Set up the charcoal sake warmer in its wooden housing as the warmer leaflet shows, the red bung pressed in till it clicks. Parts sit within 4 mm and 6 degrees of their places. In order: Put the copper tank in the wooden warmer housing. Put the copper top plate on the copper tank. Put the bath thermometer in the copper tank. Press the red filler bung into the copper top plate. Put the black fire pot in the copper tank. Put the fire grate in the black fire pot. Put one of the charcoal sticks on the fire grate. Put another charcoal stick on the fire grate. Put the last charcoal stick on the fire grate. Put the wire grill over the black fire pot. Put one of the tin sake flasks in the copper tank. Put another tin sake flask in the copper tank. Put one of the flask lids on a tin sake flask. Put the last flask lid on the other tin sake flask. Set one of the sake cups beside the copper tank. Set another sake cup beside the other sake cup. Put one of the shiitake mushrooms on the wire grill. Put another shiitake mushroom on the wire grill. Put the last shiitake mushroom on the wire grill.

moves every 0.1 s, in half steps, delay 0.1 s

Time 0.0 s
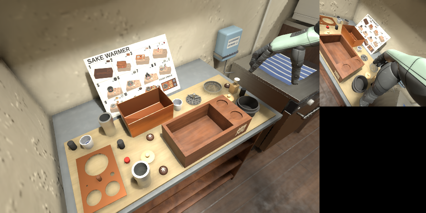C546 R593596375500600500422500562115t519487648i527625649m505626650r484626645e621595295

hold
B501500502
B503500508
B506500517
B509500526
R496500499 B512500533
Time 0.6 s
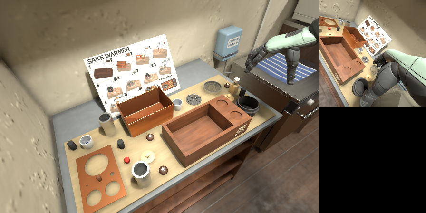C546 R588596375500600500420500560115t519487648i527625649m505626650r484626645e618595296

R496500499 B515501540
B517501547
B519501551
B521501556
R497500499 B522501561
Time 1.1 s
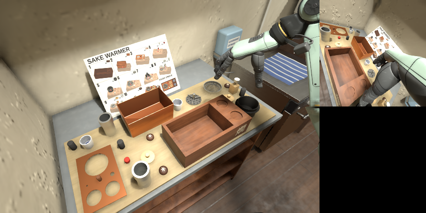C546 R558596370500600500411500545115t519487648i527625649m505626650r484626645e603595297

B523501563
B524502565
B524502566
B524502564
B523502562
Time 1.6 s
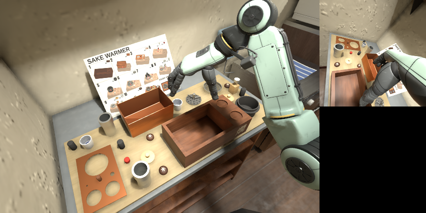C546 R517596353500600500402500522115t519487648i527625649m505626650r484626645e579595294

B522501561
B521501557
B520501554
B518501548
B515501541
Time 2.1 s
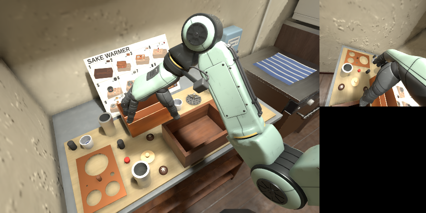C546 R486596330500600500400500500115t519487648i527625649m505626650r484626645e559595286

R503500501 B512501534
B510501527
B507501519
B504500511
R501500502
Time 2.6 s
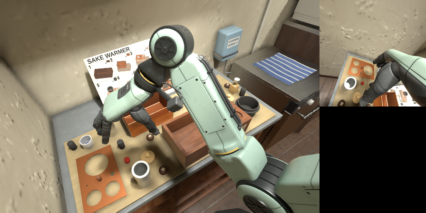C546 R473596317500600500401500489115t519487648i527625649m505626650r484626645e549595280

R503498503
hold
hold
hold
hold
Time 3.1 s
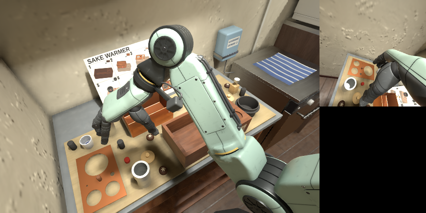C546 R473596317500600500401500489115t519487648i527625649m505626650r484626645e548595280

Rt500497499i500504498m500501499
Rt500488495i500514493m500509495r500505498
Rt501479488i500526484m500514490r500512493
Rt501475483i500527479m500522484r500521485
Rt499480483i500518484m500521483r500524482
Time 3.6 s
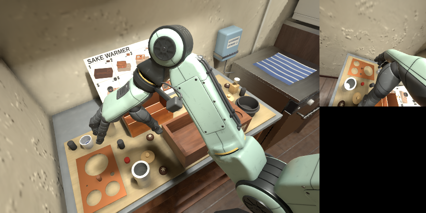C546 R473596317500600500401500489115t520472640i527643641m505636643r484634641e548595280

Rt499490490i500509490r500514488
Rt499496495i500503496m500508493r500507493
Rt500499498r500504495
Ri500500499
Rt500501500i500498501m500499501r500499501
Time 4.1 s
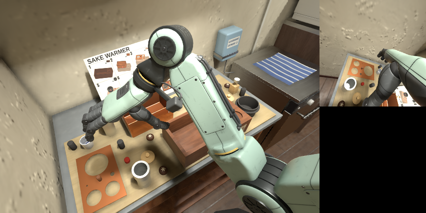C546 R473596317500600500401500489115t519456626i527655627m505656627r484655624e548595280

R501510516500506500500t500505504i500495505m500495505r500495505
R504522539500512500500t500506504
R506530553500522500500t500505504i500496504m500495505r500495505
R505530561500530500500t500504505i500496504m500496504
R506526565500536500500t500503502i500497501m500498500
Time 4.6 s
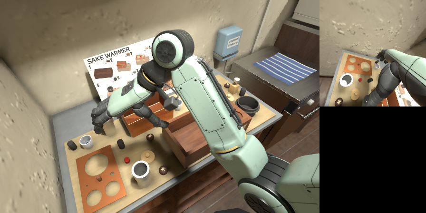C546 R473601326500600500400500501115t519462630i527649632m505650633r484649629e550595280

R506522565503536501500t500500499i500499500m500499500
R506522565503536501500t500501502i500499500
R507520567502538499500t500506504i500496503m500497502
R505518570502538499500t500513508i500492505m500495503
R505518570502536499500t500498498i500502499m500501500
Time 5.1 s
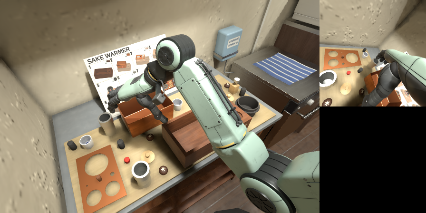C546 R475607344501600499406501535115t519467635i527645635m505647634r484648630e552595282

R505516570503536501500t500496498i500503498m500501499
R505514568503536501500t500492497m500502500
R507516567502536499500t500496499i500501500
R505516570502538499500t500499500
R505516570503538501500
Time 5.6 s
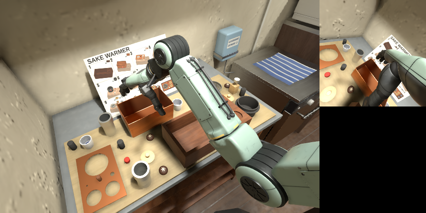C546 R477612363501600499424501565115t519464634i527647634m505647635r484648630e550593286

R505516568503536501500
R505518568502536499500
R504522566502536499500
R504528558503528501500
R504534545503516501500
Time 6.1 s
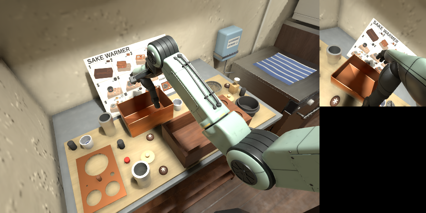C546 R478618382500600499450501586115t519465634i527647634m505647635r484648630e546589293

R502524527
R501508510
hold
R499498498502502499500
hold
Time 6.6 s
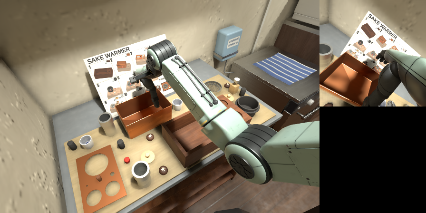C546 R479622387500600499454501589115t519465634i527647634m505647635r484648630e545587295

hold
R483492486500498500500
R468484470500496500500
R461494462500494500500
R463510461
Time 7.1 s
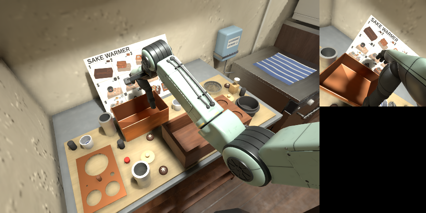C546 R474620383500600500453500588115t519465634i527647634m505647635r484648630e544588294

R476510476500498500500
hold
hold
hold
R496524495t500501501i500499501m500498501r500498502
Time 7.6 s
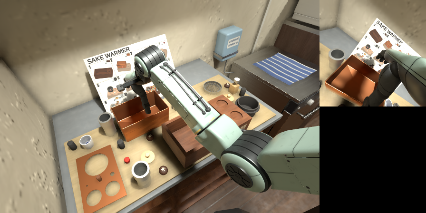C546 R470621379500600500451500587115t519465634i527647634m505647635r484648630e542588292

R491548490t500505503i500495504m500495504r500495504
R494558494m500495504r500495504
R497550499i500495504m500495504r500495504
R502538499i500496504m500495504r500495504
R502522499t500501500i500496504m500495504r500495504
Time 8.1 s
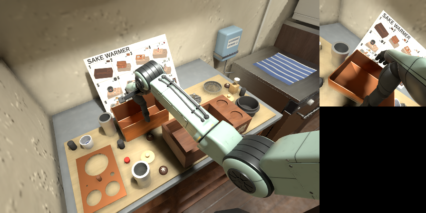C546 R468634377500600499451501587115t519470638i527641639m505641640r484642635e543589290

Rt500502501i500494504m500495504r500495504
Rt500504502i500493504m500495503r500495504
Rt500505503i500493504m500494503r500494504
R500500500t500505503i500499500m500497501r500493504
Rt500504503m500500499r500493503
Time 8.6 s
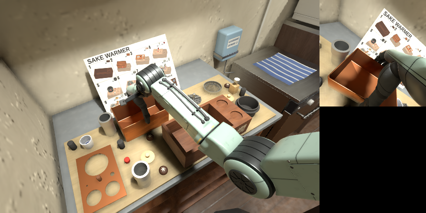C546 R468635378500600500451500587115t519475640i527635644m505634645r484634642e544590289

Rt500503502m500501499r500498500
Rt500503502r500499500
Rt500504503i500501500m500501500
Rt500504501i500498501m500499500
Rt500517504i500491503m500495501r500496501
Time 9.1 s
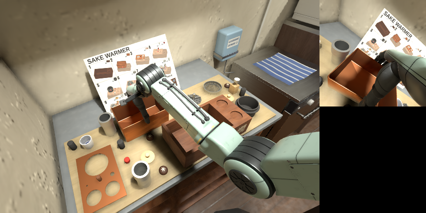C546 R469635377500600500451500587115t519478643i527636643m505635644r484634642e544590289

Rt501530505i500484505m500491502r500494502
R500500500t501533505i500483505m500490502r500493502
R500500500500500500500i500483505m500490502r500493502
hold
R499496503t500531505
R499474504
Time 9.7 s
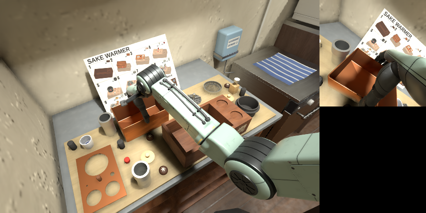C546 R469636377500600500451500587115t520482644i527634643m505633645r484633642e544590289

R499446511
R504418532
R516404550t497531505r501493502
R541408550
R566422536500502500500
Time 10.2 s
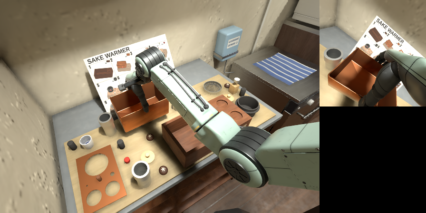C546 R470621383500600500451500587115t521483644i527634643m505634645r484633642e542586295

R584442507
R593454481
R597468461
R596476451500502500500
R591484444
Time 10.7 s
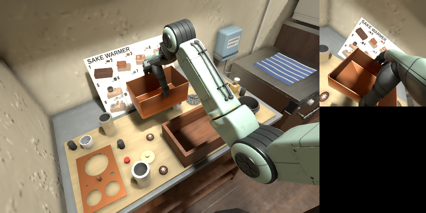C546 R492607384499600500452499588115t520482644i527634643m505634645r484633642e551590295

R590488440t496531504m501490502
R587492437
R586496433499502498500
R585502429
R579508431
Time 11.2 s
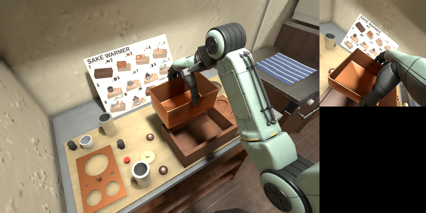C546 R517605368499600501453498588115t519483644i527634643m505634645r484634642e565599279

R564518444
R546526458
R522518478
R506504492
hold
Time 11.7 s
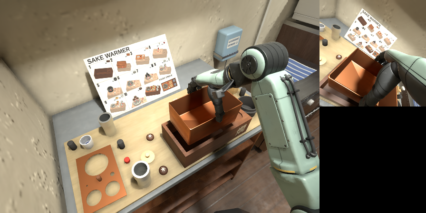C546 R532610355499600501453499588115t519483644i527634643m505634645r484634642e573603264

hold
R494488495
R491484490497498499500
R486492490497496499500t497530504m500489502r501491503
R486504490500496500500
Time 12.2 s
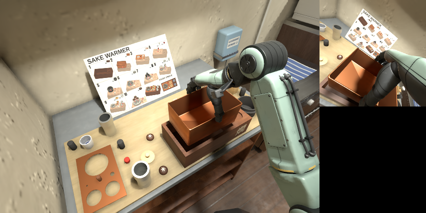C546 R531609354500600500453500588115t519483644i527634643m505634645r484634642e573603265

R491504492
hold
hold
hold
R502502499
